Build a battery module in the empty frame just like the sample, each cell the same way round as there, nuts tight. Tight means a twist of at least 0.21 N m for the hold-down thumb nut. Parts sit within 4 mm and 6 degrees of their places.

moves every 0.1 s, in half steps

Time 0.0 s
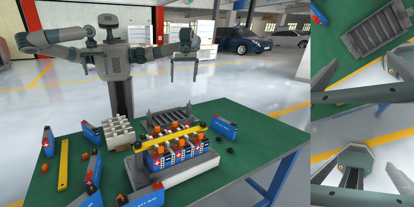C525 R394564507500600500400500499128e314510481 L538570479500600500400500500128e566521557

R499498503 L499498503500500500460
L484500497500500500460
L465502488500500500460
L433506475500496500460
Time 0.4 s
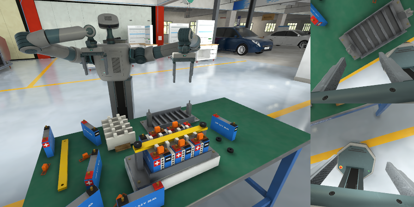C525 R394564507500600500400500499128e314510481 L535571477500600500400500499074e566520556

R496500501 L404510463500492500462
L382514454500486500500e461444422
L372516448500482500500e454452410
L370518447498476501500e448460403
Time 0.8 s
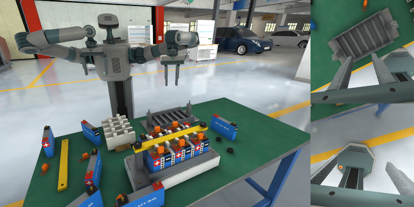C525 R394564507500600500400500499128e314510481 L518573470500600501400500493050e560512544

L368518448498474501500
L368518450498474501500
L366516448499474503500
L368516448499474503500e420464400
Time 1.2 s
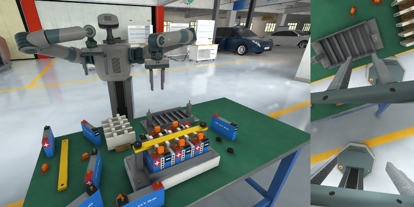C525 R394564507500600500400500499128e314510481 L494577460501600500403501476050e550506527

L368516448499472503500e412464402
L368518448498472501500
L368518448498472501500
L368518448498474501500
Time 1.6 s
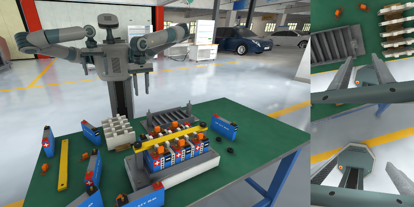C525 R394564507500600500400500499128e315510481 L472580451501600500408501460050e534500511

L368516448498474501500e390488413
L368516448498474501500e385492417
L370516447498474501500e381496423
L370518447499474503500e380504427
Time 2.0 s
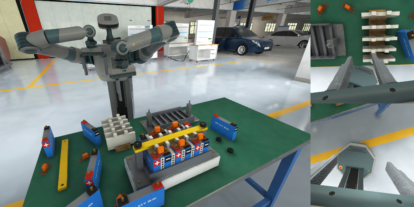C525 R394564507500600500400500499128e315510481 L450583441501600500415501447050e515498497

L370520447499472503500
L370522447498472501500
L370524449498474501500
L370530449498474501500e368530448
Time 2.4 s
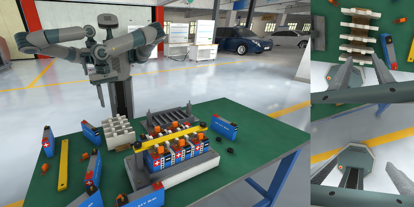C525 R393564507500600500400500499128e315510481 L428588432501600501425501434050e494500486

L373536450498476501500e368538454
L382548454498480501500e371548459
L396558458498484501500e384558466
L423560468498490501500
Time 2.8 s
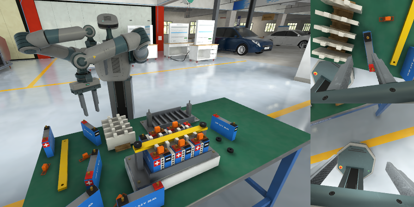C525 R393564507500600500400500499128e315510481 L408596424501600501433501425050e473507478

L452556480
L478540490
hold
hold
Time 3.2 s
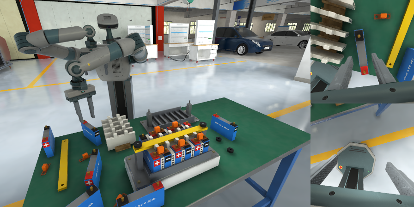C525 R393564507500600500400500499128e315510481 L404603422501600501434501425050e466513476

hold
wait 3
L501496504
L502496506
hold
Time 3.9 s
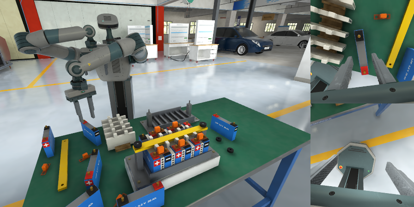C525 R393564507500600500400500499128e315510481 L404603422500600500434500425050e466513476

hold
hold
L501520502
L501542502
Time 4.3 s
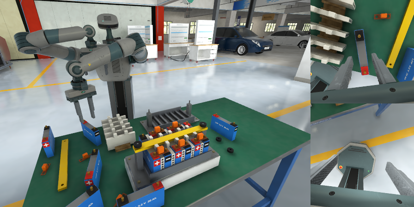C525 R393564507500600500400500499128e315510481 L404604422500600500434500425050e466513476

L501564502
L501570502e493540492
L501562502
L501544502
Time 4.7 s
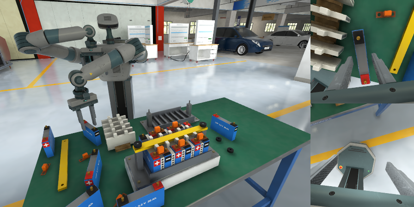C525 R393564507500600500400500499128e315510481 L404615422500600500434501425050e465519474

L501526502
L501510502498500501460
L501500502498500501460
L501496502500500500460
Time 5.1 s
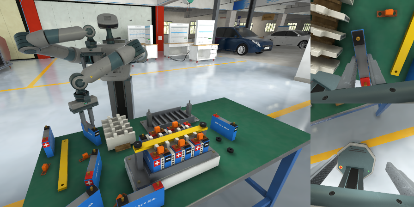C525 R393564507500600500400500499128e315510481 L404618422500600500434500425027e465521474

L501496502500500500490
L501496502500500500490
L501496502500500500490
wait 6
L501494504
hold
hold
L501472504
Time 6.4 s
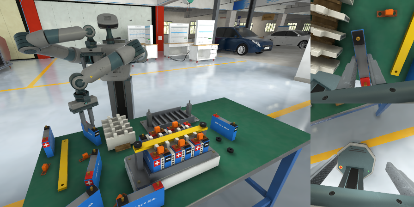C525 R393564507500600500400500499128e315510481 L404618422500600500434500425027e465521474

L503448503
L506410504499502503500
L515382508e517440513
L530364514500506500500e532430521
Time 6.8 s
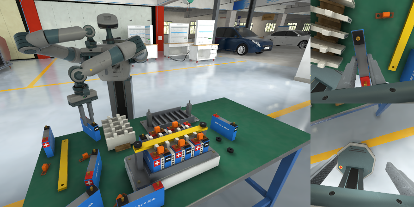C525 R393564507500600500400500499128e315510481 L405607422500600500434500425027e468515476

L546362519500508500500e541426525
L566380529500510500500e564430530
L582396535500512500500e582438535
L602418543500512500500e598450538
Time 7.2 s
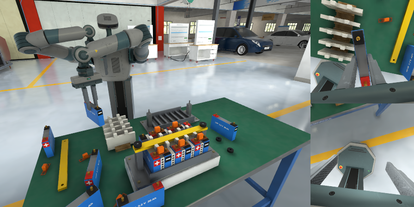C525 R393564507500600500400500499128e315510481 L412588425500600500430500428027e478502481

L611434546500512500500e608462541
L621452550500512500500e615472545
L624464553500512500500e616482547
L628478554502512499500e617492551
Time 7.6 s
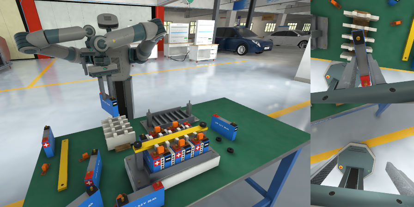C525 R393564507500600500400500499128e315510481 L434577433500600499425499434027e498495489

L628492554502512499500e614502554
L628500554502512499500e612510556
L628504554500514500500e609516560
L626508554500514500500e607520565
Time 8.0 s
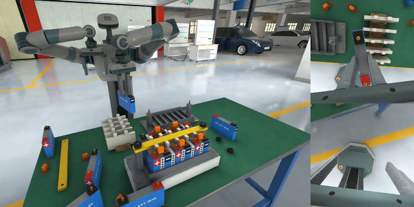C525 R394564507500600500400500499128e315510481 L456577442500600500420500440027e518496499

L626510554500512500500e601526566
L626514554501512497500e598532570
L624514553501512497500e592534571
L624516553500512500500e587536575
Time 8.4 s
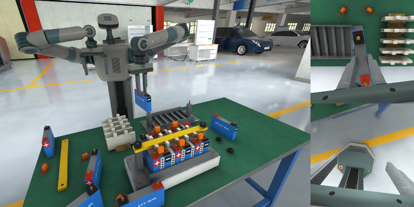C525 R394564507500600500400500499128e315510481 L478580451500600500416500446027e536501512

L624518553500512500500
L624520553500512500500
L621524552502512499500
L619532550502512499500e571574576
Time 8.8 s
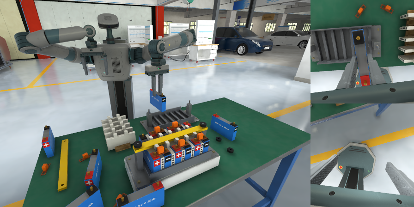C525 R394564507500600500400500499128e314510481 L499585459500600500412499452027e551509527

L616538549499512498500
L607548546499508498500
L591554540500506500500
L562554529
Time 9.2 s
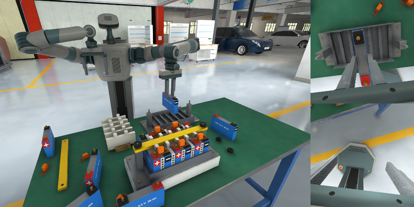C525 R394564507500600500400500499128e314510481 L518593467500600500409500458027e561521541

L533546517
L513526508
hold
hold
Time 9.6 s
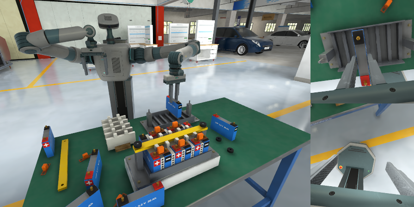C525 R394564506500600500400500499128e314510481 L523600469500600500409500458027e563525544

hold
hold
hold
L494494502
L494494500
